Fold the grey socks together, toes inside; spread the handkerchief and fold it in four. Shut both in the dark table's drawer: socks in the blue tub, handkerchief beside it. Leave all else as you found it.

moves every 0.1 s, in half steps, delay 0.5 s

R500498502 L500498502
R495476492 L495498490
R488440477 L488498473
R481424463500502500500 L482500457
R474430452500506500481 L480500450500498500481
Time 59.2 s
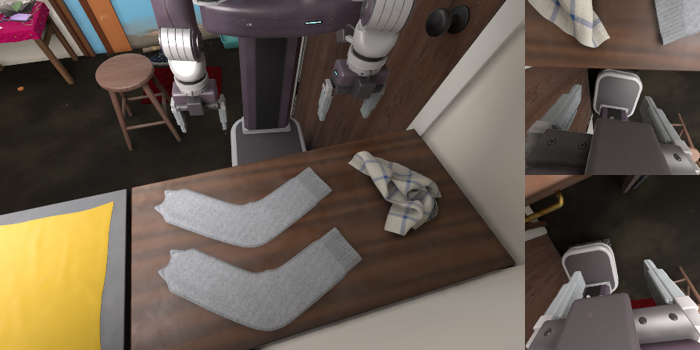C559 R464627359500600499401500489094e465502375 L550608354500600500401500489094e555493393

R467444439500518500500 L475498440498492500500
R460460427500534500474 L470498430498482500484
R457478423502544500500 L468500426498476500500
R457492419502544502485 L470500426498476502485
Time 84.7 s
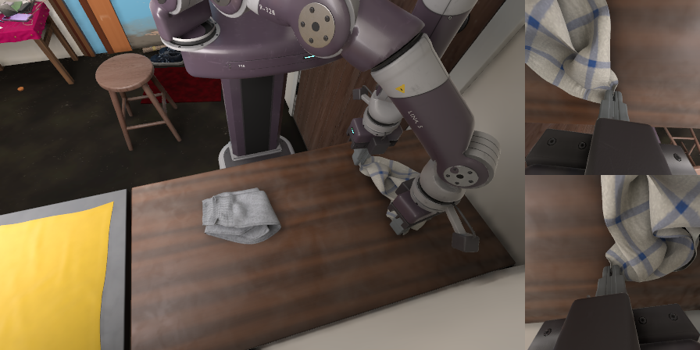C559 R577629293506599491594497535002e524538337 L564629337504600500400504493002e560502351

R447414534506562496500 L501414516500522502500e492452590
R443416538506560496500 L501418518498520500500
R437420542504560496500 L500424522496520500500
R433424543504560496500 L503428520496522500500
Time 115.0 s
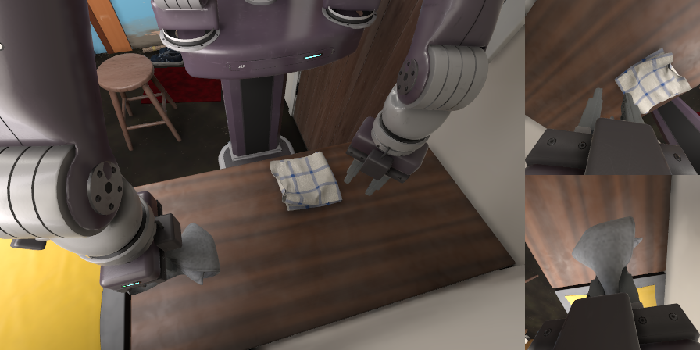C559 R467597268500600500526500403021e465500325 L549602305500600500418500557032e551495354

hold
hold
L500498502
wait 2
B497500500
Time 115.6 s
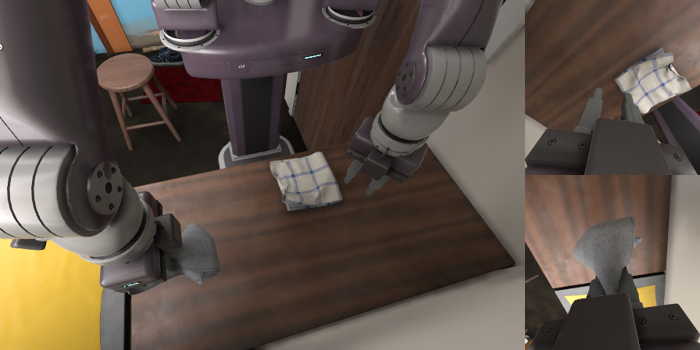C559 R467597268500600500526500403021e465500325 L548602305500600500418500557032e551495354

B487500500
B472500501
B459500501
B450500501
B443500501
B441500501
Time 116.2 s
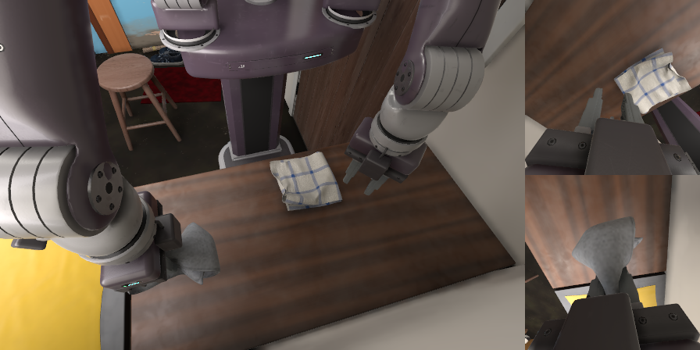C559 R466598269500600500526500403021e464500327 L548603307500600500418500557032e550495356

B443500501
B449500501
B458500500
B469500500
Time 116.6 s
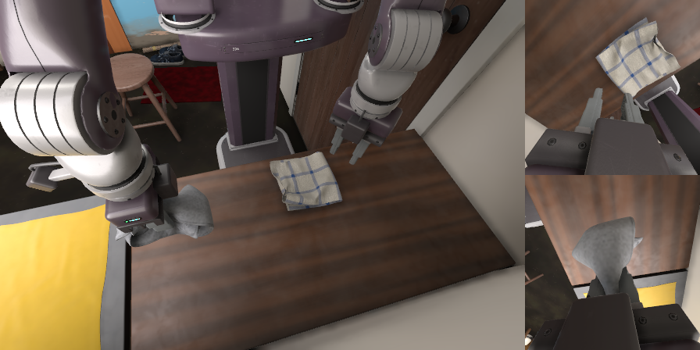C559 R461597291500600499526499404021e459499348 L542602329500600499418500557032e545495377

B483500500
hold
hold
hold
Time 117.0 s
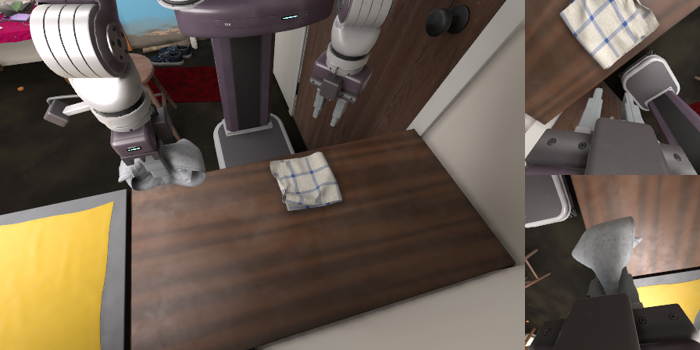C559 R455597313500600499527499404021e453500369 L537602351500600499417500557032e539496398

hold
hold
hold
hold
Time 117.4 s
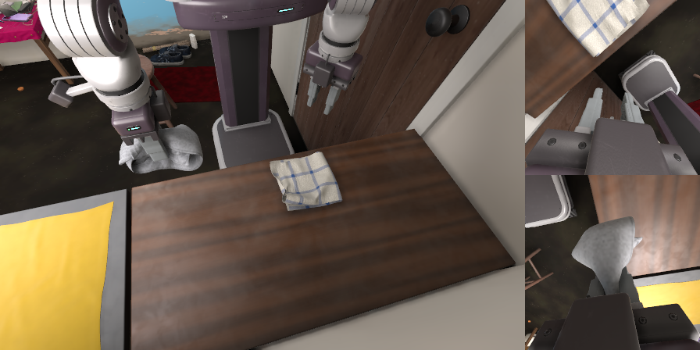C559 R454597317500600500527500404021e452500374 L536602354500600500417500556032e538495403

hold
hold
hold
L484510503490514501500
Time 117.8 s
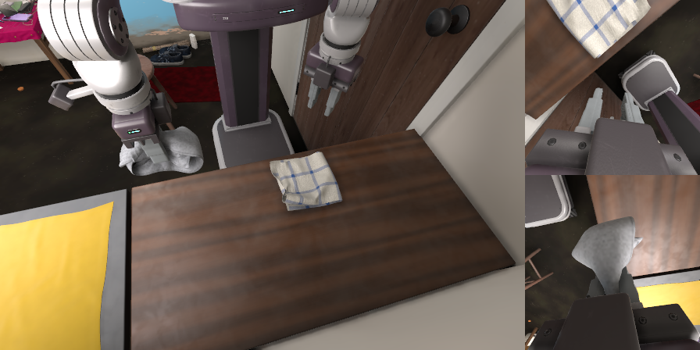C559 R454597317500600499527499404021e452500374 L535602355500600500418500557032e538495403

L466524503480526500500
L458526503478530500500
L458526501478530500500
L460526501478530500500
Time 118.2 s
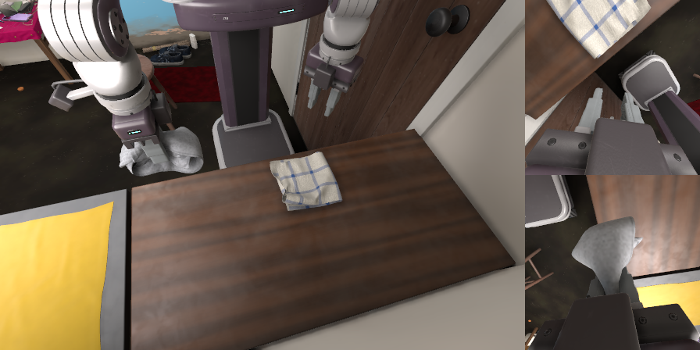C559 R454597316500600500527500404021e452500374 L536602354500600500417500557032e538495403

L460526503478532500500
L458526503476530498500
L458526503476530498500
L456526503476530500500
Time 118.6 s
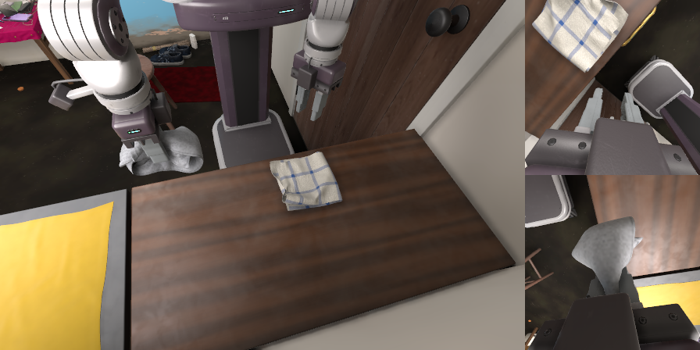C559 R454597317500600500527500404021e452500374 L527608354498599484432510572032e533496404

L458526503476530498500
L460530501474528498500
L464534499474528498500
L472538498472524500500
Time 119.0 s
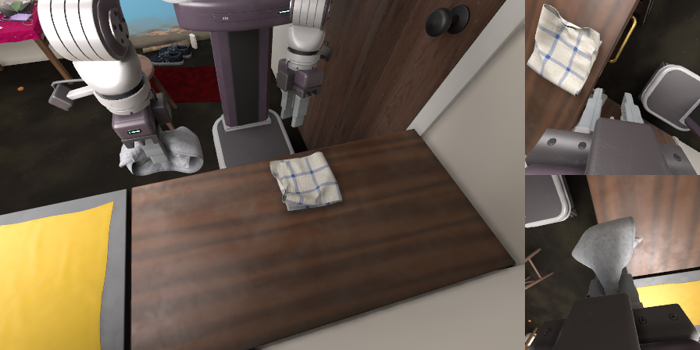C559 R454597317500600500527500404021e452500374 L518615354493595469450524583032e529499403

L479544492468520502500
L487552487466516501500
L497558486464512501500
L503562484462508501500
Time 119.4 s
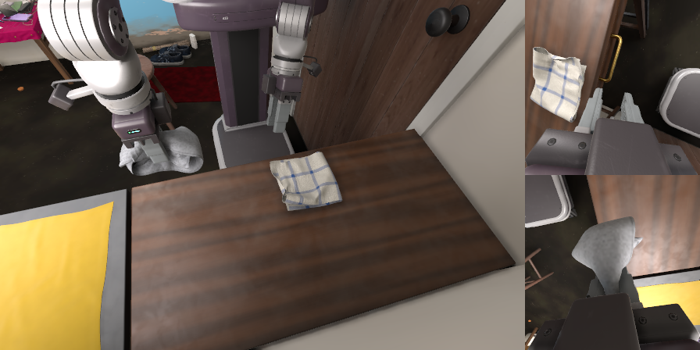C559 R454597317500600500527500404021e452500374 L509622354486588454470541586032e523506400

L507558485464506501500
L507536492478504500500
hold
L504500502
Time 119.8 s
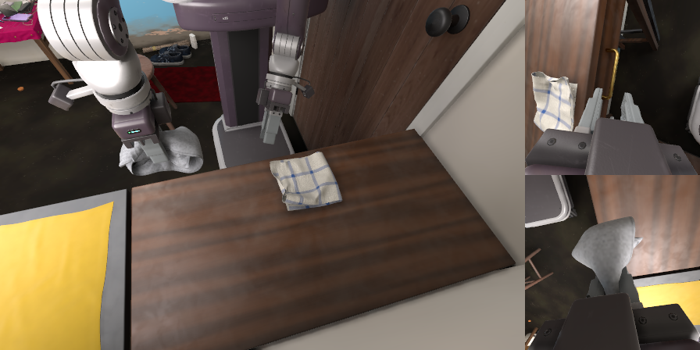C559 R454597317500600500527499404021e452500374 L505633351479573436481561576032e519523394

hold
hold
hold
L502498500
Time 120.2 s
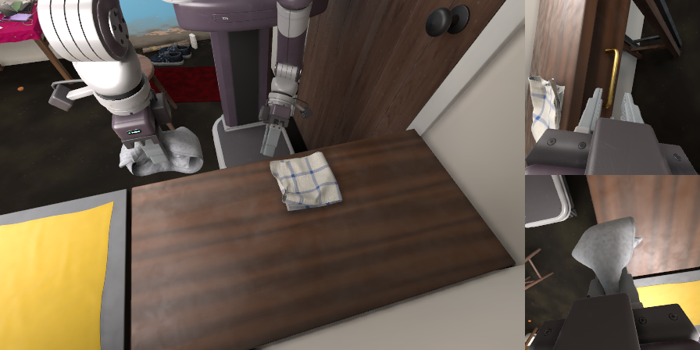C559 R454597316500600500527500404021e452500374 L505642349476562425483573566032e519538390

L502498500
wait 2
L494520473
L486538449
L487534455
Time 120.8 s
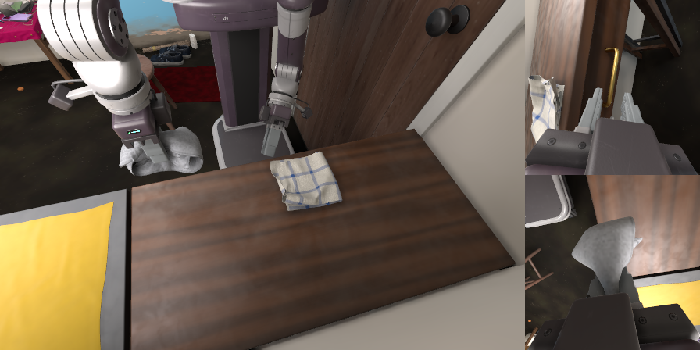C559 R454597317500600500527500404021e452500374 L506642348476562425483573566032e519538390

L490524467
L492522473
L494520477
L497510488
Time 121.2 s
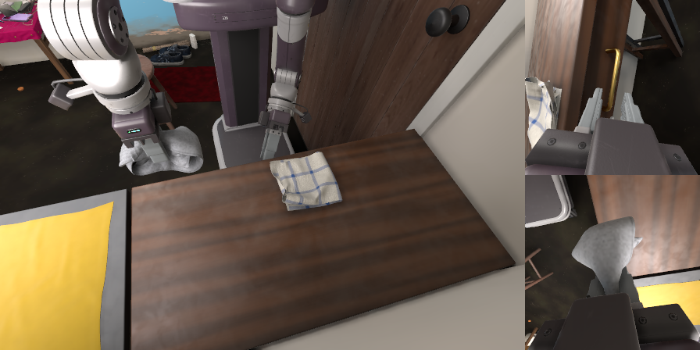C559 R454597317500600500527499404021e452500374 L504646342476562425483573566032e519542389

hold
L500498502
L500498502500500500484
hold
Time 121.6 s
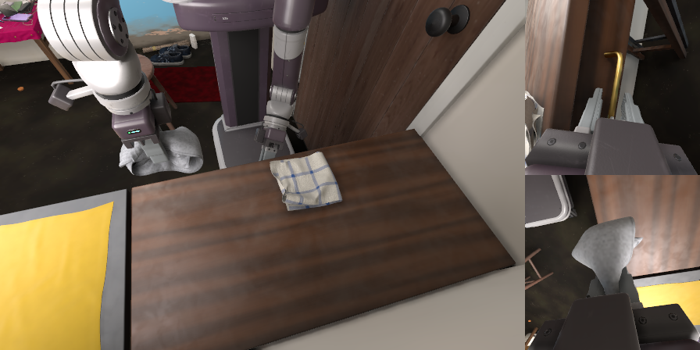C559 R454597317500600500527499404021e452500374 L502652335476562425483573566032e519548388

hold
hold
L502498502498500500484
hold
hold
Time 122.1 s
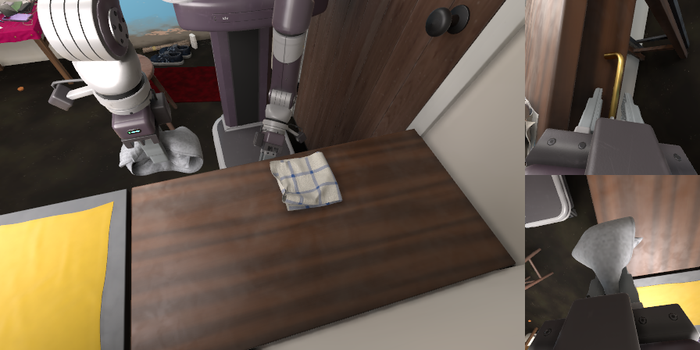C559 R454597317500600500527500404021e452500374 L502652335476562425483573566018e519548388

hold
hold
hold
L491496535504502504500
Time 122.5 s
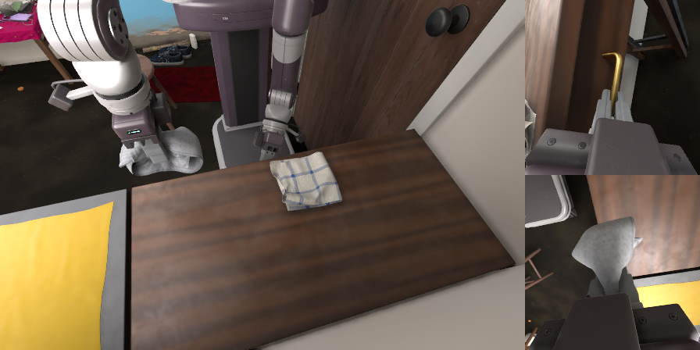C559 R454597317500600500527500404021e452500374 L502652335476562425483574566010e519549388

L483496571508502507500
L477496593515502507500
L477498593525500508500
L477498591531498508500
Re500504498 L477498589532498506500e471464512
L479498585532496504500
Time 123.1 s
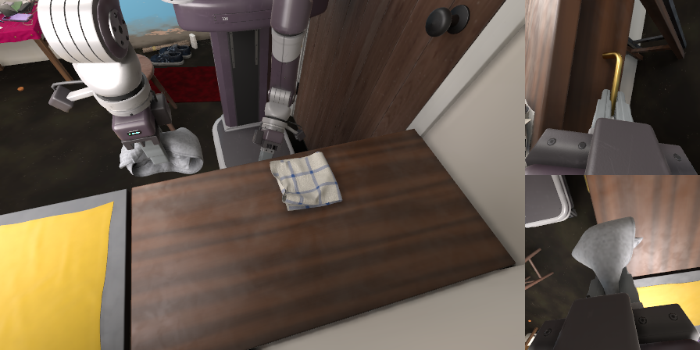C559 R454598316500600500527500404021e452500374 L500652342475563427482572568010e516547389

L479500585534494501500
L481500585536494499500
L481500585534494497500
L482500583530494496500
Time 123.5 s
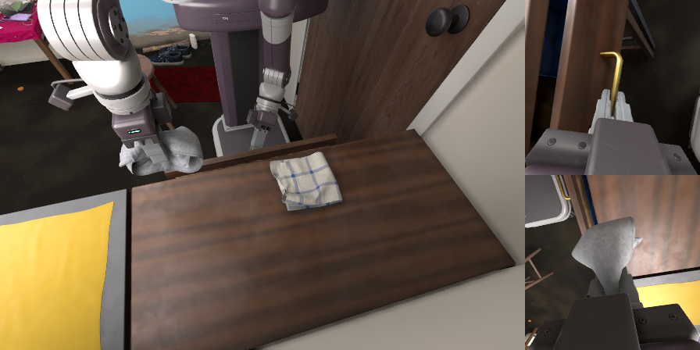C559 R454597316500600500527500404021e452500374 L495653361473576441479555581010e510540393

L484500577526496496500
L484500573523496494500
L487500569521496492500
L493500544
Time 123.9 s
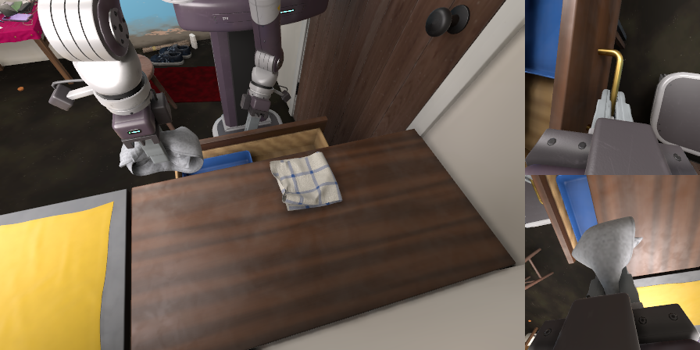C559 R454597317500600500527500404021e452500374 L490653378476589461476533591010e502533398

L499498518506498498500
hold
hold
hold
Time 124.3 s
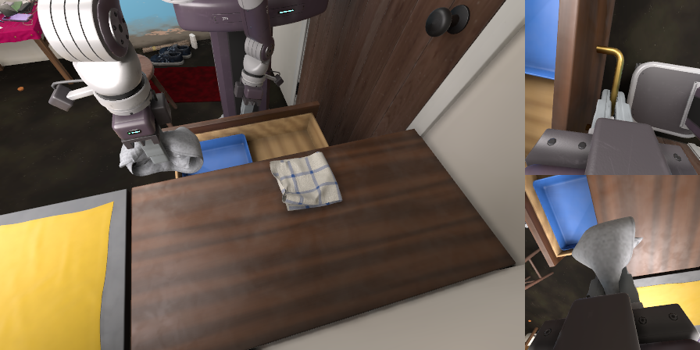C559 R454597316500600500527500404021e452500374 L487653394480595476475519595010e495530404

hold
L502498502500498500510
L502498502500498500506
L500498498
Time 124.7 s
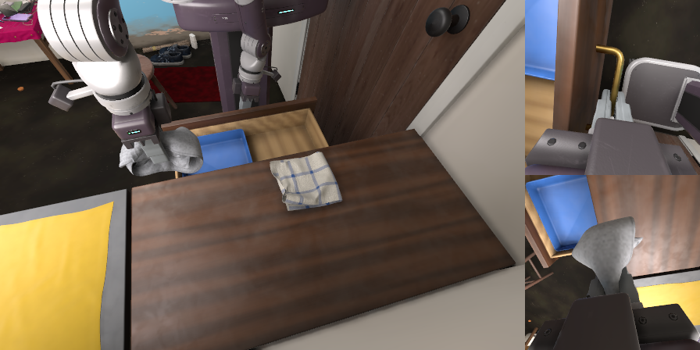C559 R454597316500600500527500404021e452500374 L486653396481596479475516595010e494529405

hold
L500500498500500500516
hold
L502498500
hold
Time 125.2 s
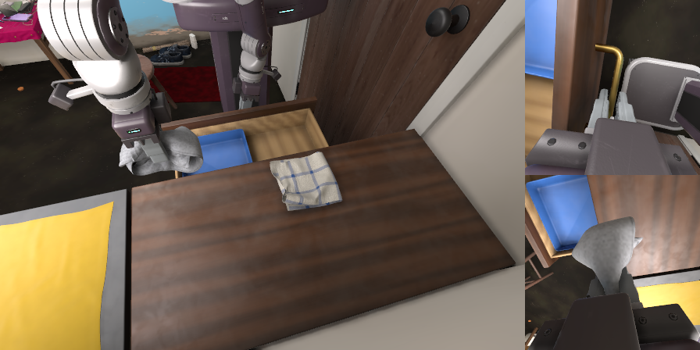C559 R454597317500600500527499404021e452500374 L486653396481596479474516595016e494529405

R504500506 L504484504
R507506517 L507450511
R513514535 L511430513
R525528562 L507438511
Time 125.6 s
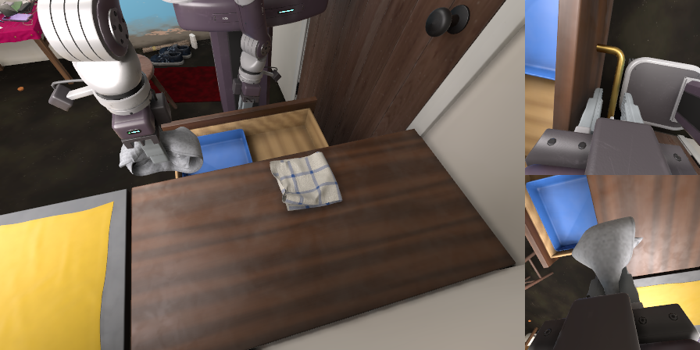C559 R454597317500600500527500404021e452500374 L486653395481596479474516595032e495529405

R534542585 L504450506
R537546589 L502458502
R535552587 L502458498
R532560581502502500500 L503458492
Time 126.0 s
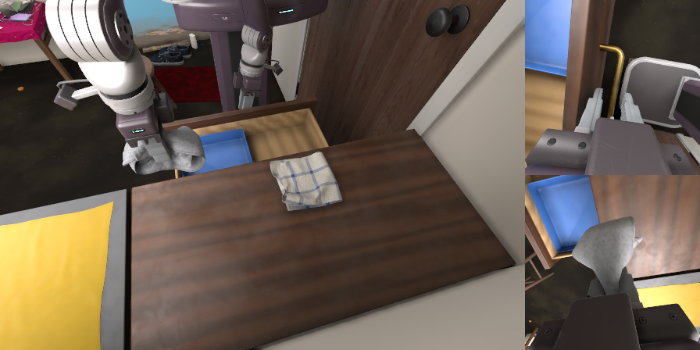C559 R456599320500600500527499404021e453499375 L488644397481596479474516595032e497520407

R527570568 L511456483504490498506
R520576550500500500500 L529450462512462495500
R514582531 L542446443521440494507
R507590519 L547446431525434494500
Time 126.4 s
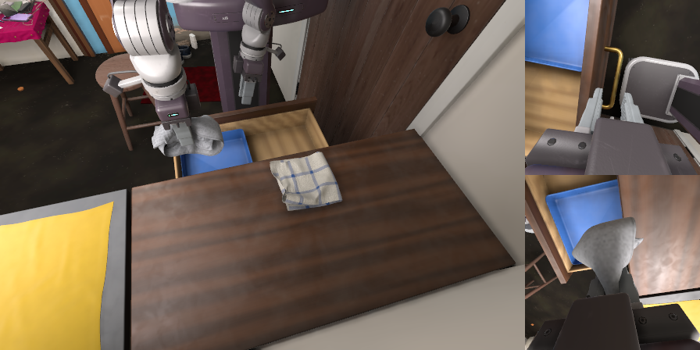C559 R463610338500600499526499404021e458497379 L488634397481596478474516595032e500510411

R503594508 L552452426525434492506
R500598504 L556456422523432492500
R500586502 L560464422519436491500
R500556500 L562472419510442495500
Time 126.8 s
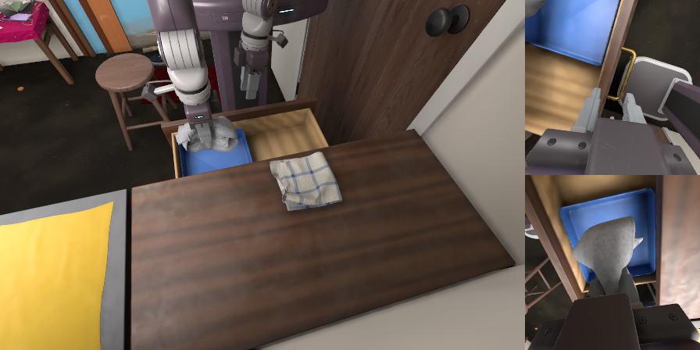C559 R468628350500600500526500403021e463506374 L494623389489598483452509587043e509500412

R500526500 L565484417502448498500
R500512502 L567492415498454500500
R502510502 L569498415496456500500
R502510500 L569502415496458500500
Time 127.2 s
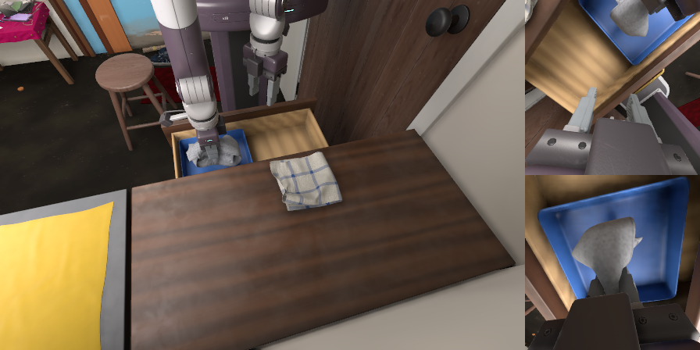C559 R468649351500600501526501403021e465524365 L506614372499600498416500554049e520497407

R500508500 L569502415496460500500
R500508500 L569502415496460500500
R500508502 L569502415496462500500
R500510502 L569502417496464500500
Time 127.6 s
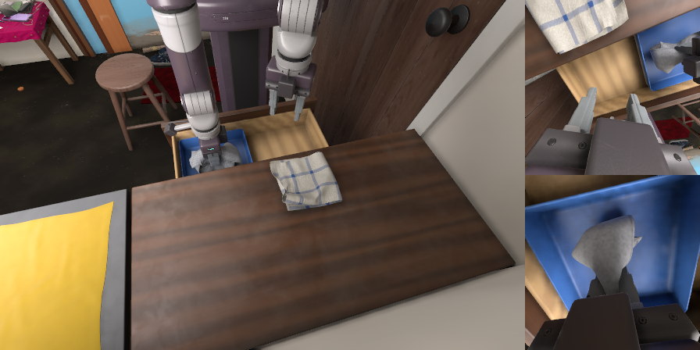C559 R468654351500600500526500403021e466528364 L520611353499600498402500520049e529502399

R500508502 L558502430494470500500
L531502464496484500500
L509500491
L500500500
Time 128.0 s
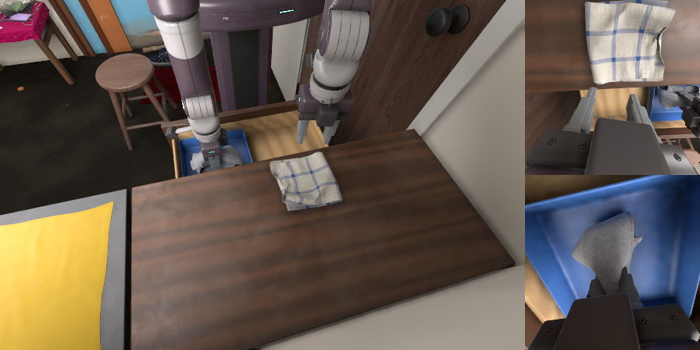C559 R468656350500600500526500403021e466531363 L535611334500600497400499491049e538511390

hold
hold
hold
L498500502
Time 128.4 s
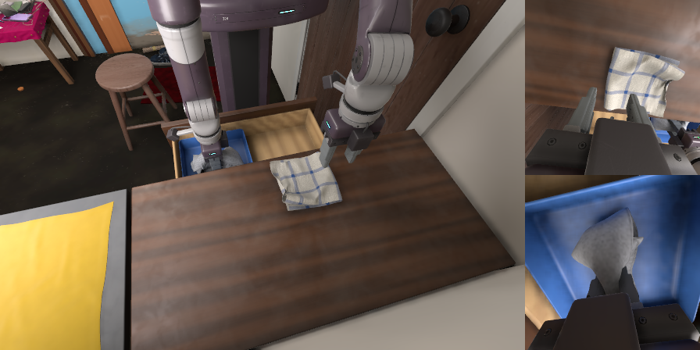C559 R468658351500600500526500403021e466532363 L543612325500600495403499477049e542518386

hold
hold
R500498500
hold
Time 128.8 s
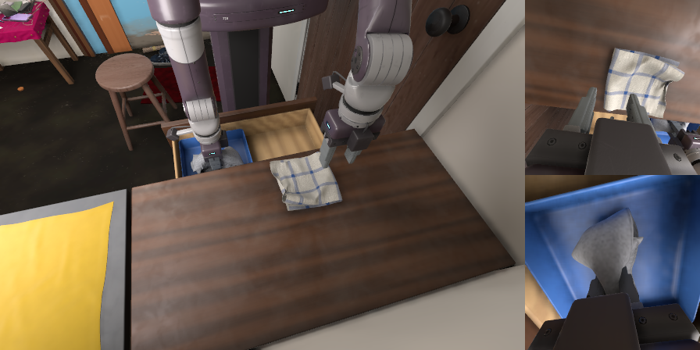C559 R468658351500600500526500403021e466532363 L543612325500600495403499477049e542518386

hold
R500496502500500500520
R500494502500500500540
R500494502500500500534
R500494502500500500527
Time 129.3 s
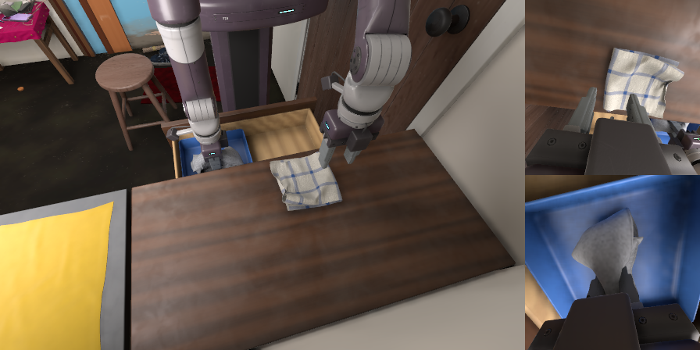C559 R468658350500600500526500403021e466532363 L542612325500600495403499477049e542518386

R500492502
R500486502 L500500502
R500452502 L502510502500500502500
R500416502 L502520504500500504500
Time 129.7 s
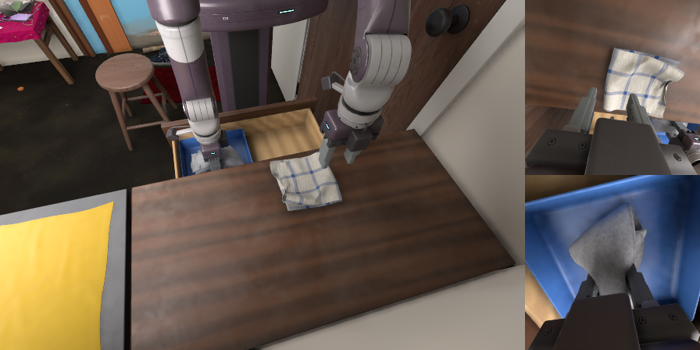C559 R468657350500600500526500403064e466531363 L542612325500600495403499477049e542518386

R502400502 L502524504502500506500
R500398502 L502524502502500506500
R492400505 L502526502500500506500
R479410510502500500482 L502526502500500506500
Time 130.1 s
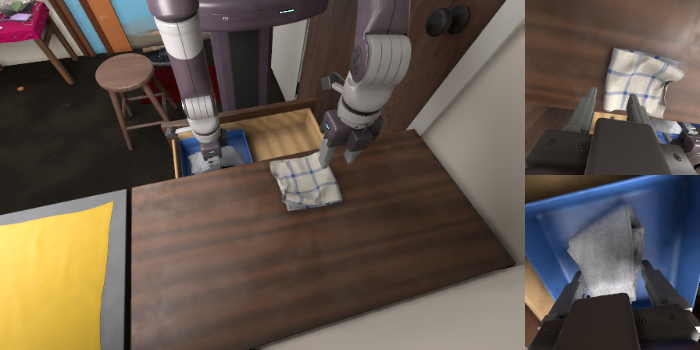C559 R468654351500600500526500403086e465526365 L542612324500600495403499477049e542519386

R458426519502508500500 L500526502502500504500
R438444527500516500466 L500526502
R421462536500520500500 L500524502
R411474539502522502482 L500524504500500500500
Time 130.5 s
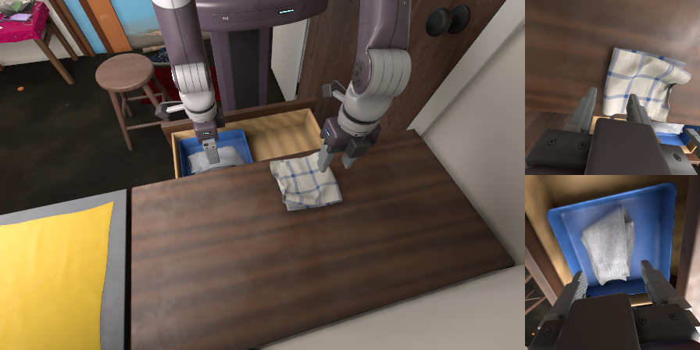C559 R468633351500600499526499403086e463507374 L543618325496600496403495477049e544523384

R411478541502524502500 L500524502502500500500
R417480540500524500500 L500522500
R448488526500516502500 L494512502
R483496511502506502500 L488508499500500500484
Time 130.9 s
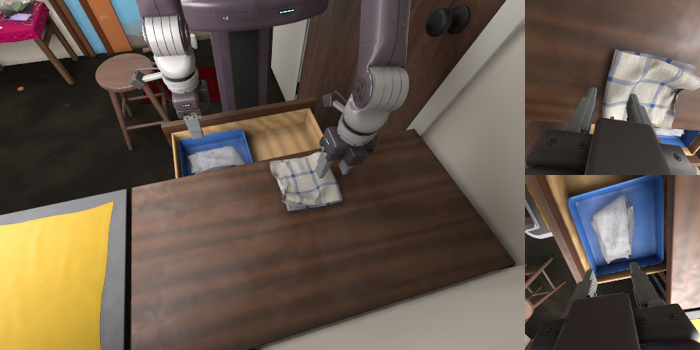C559 R457618355501600499518499402050e453495383 L543625325493600497403493477049e544528383

L484508499
L478508498500500502472
L476506498
L480506500500500502491
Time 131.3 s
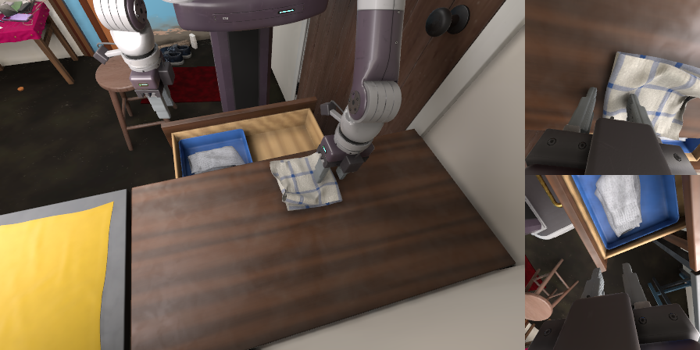C559 R439614363501600499501499400032e442491388 L543629325494600498403493477049e544532382

R500498502 L486508501500500502491
L494508502
L498508504500500500495
hold
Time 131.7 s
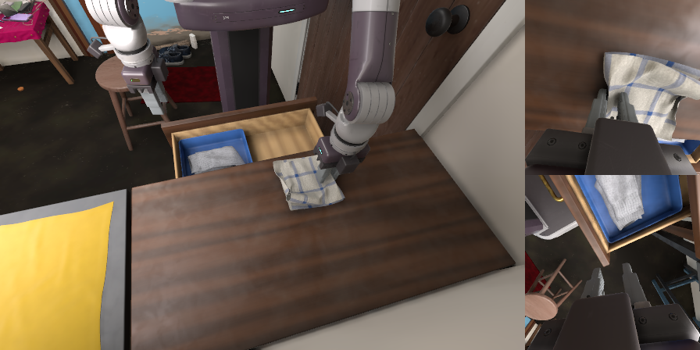C559 R438614364500600500500500400032e442491388 L540629324494600498403494477017e542533381

L500508504
hold
L498502504
L488472501498500502500
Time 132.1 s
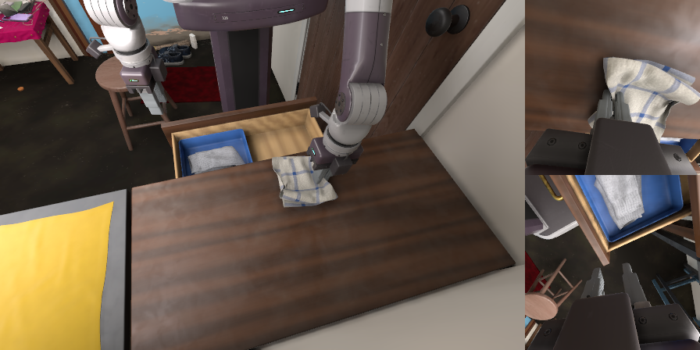C559 R438614364500600500500500400032e442491388 L537629323493600498403493477003e541533381

L478434498492500501500
L472412496490500501500
L470412500492500501500
L463418509494500500500
L452426518496500500500
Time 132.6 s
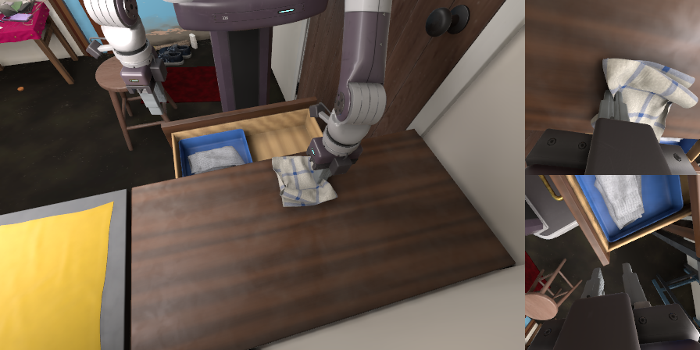C559 R438614364500600500500500400032e442491388 L537629323493600498403493477003e541531382

L439442535500498498500
L430456551504496496500
L427466559506496496500
L427474561506498496500
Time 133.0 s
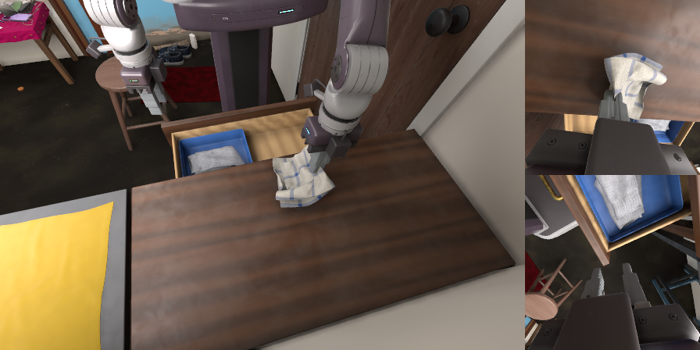C559 R438614364500600500500500400032e442491388 L530611323493599490403491477003e537516388

L425492558506498496500
L428514555506500496500
L434536545506500498500
L439550539506500500500
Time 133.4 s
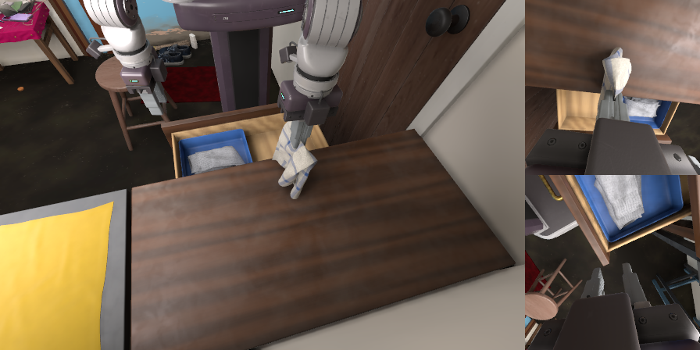C559 R438614364500600500500500400032e442491388 L516599331495599490403493475003e528505396

L443558534504500500500
L445562532504500498500
L445562532504500498500
L450558530504500500500
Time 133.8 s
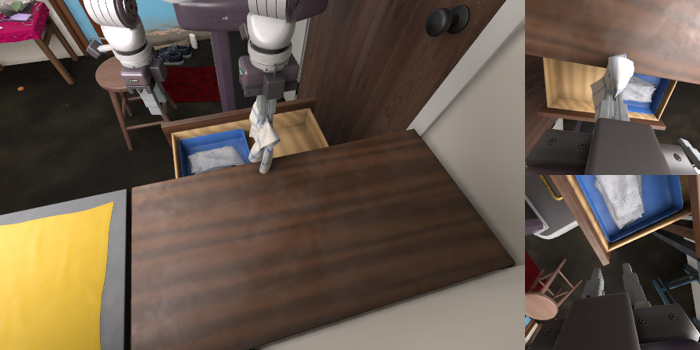C559 R438614364500600500500500400032e442491388 L500599343499600494403497474003e519504399

L470534520
L493510508
hold
hold
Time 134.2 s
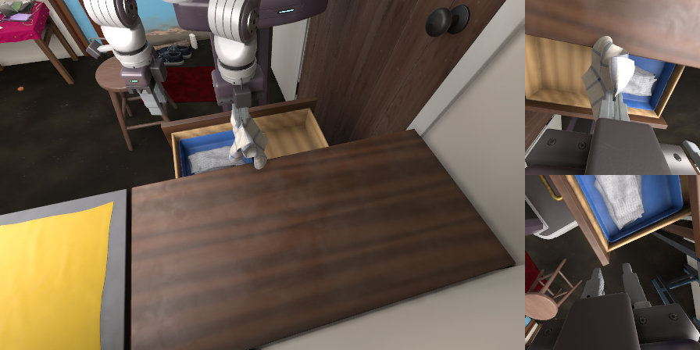C559 R438614364500600500500500400032e442491388 L487613350500600499403500474003e509512398

hold
hold
hold
L502496502
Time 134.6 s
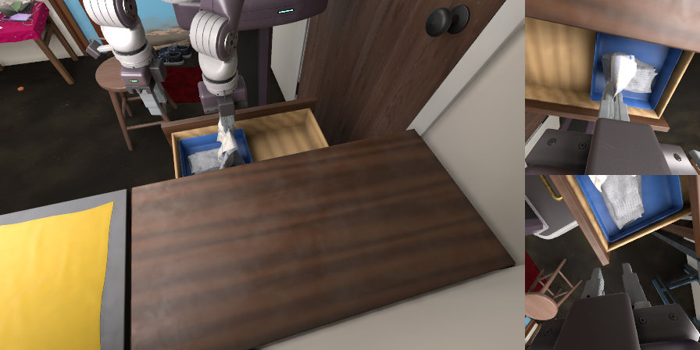C559 R438614364500600500500500400032e442491388 L481619353500600500403500474003e507515397

hold
hold
hold
hold
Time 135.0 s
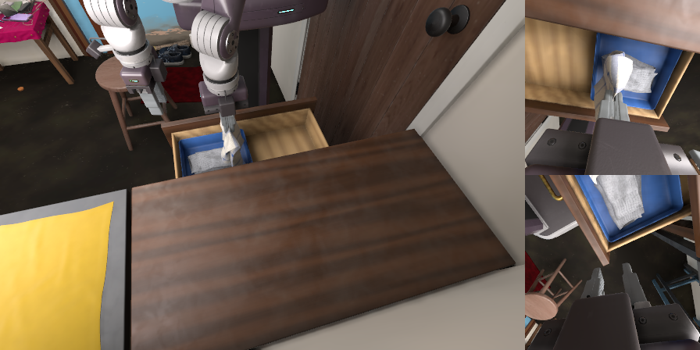C559 R438614364500600500500500400032e442491388 L481619353500600500403500474003e507515397

hold
hold
hold
hold
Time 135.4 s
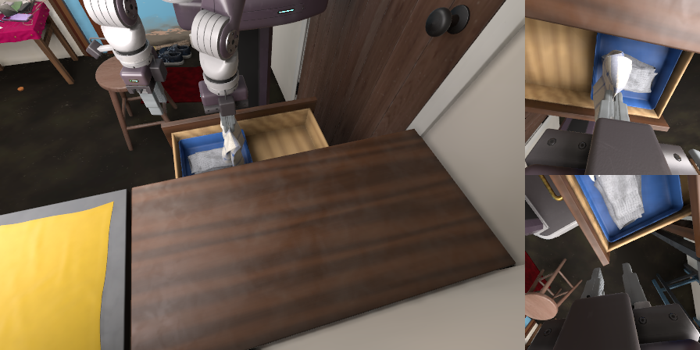C559 R438614364500600500500500400032e442491388 L481619353500600500403500474003e507515397

hold
hold
hold
L533512511497500508500
